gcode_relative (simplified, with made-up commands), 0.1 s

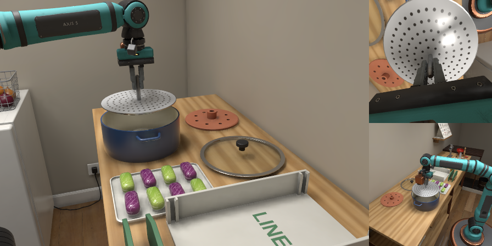R 593 14 1083, 0 0 -100, -97 26 0, 14. Camera 192 -942 1381, 48 79 -39, 85 -53 -2

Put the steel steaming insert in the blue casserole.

G91 G1 X0.4 Y0.0 Z-7.6 A0.0 B0.0 C0.0 S0.0
